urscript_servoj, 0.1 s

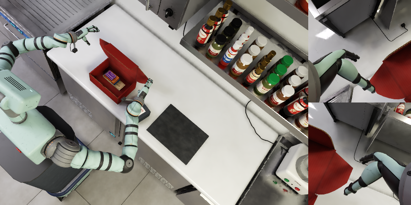R joints 35 54 -38 99 -4 -30 105, 616 -220 238, 67 41 -62, 71 -14 69, 81, tips 13 -10 103, 18 89 104, 4 90 105. L joints 43 52 -31 107 33 -55 77, 608 194 308, 60 -29 -75, -79 -2 -62, 81, tips 13 11 103, 18 -89 104, 3 -90 105. Torso joints 355. Base. Camera -13 -555 1575, 40 15 -91, 64 -75 16
servoj([0.6186, 0.9353, -0.6660, 1.7298, -0.0685, -0.5284, 1.8282]) # right
rq_move(0) # right
set_thumb([0.013, -0.010, 0.103]) # right
set_index([0.018, 0.089, 0.104]) # right
set_middle([0.004, 0.090, 0.105]) # right
servoj([0.7558, 0.9048, -0.5427, 1.8689, 0.5787, -0.9589, 1.3490]) # left
rq_move(0) # left
set_thumb([0.013, 0.011, 0.103]) # left
set_index([0.018, -0.089, 0.104]) # left
set_middle([0.003, -0.090, 0.105]) # left
set_torso([0.355])
set_base([0.000, 0.000, 0.0000])

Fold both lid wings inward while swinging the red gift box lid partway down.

servoj([0.6875, 0.8983, -0.6964, 1.6299, -0.1483, -0.5403, 1.7663]) # right
set_thumb([0.013, -0.011, 0.104]) # right
set_middle([0.003, 0.090, 0.105]) # right
servoj([0.7099, 0.8521, -0.5365, 1.7601, 0.3306, -0.8016, 1.2915]) # left
set_thumb([0.013, 0.010, 0.103]) # left
set_middle([0.003, -0.091, 0.105]) # left
set_base([0.000, 0.000, -0.0002])
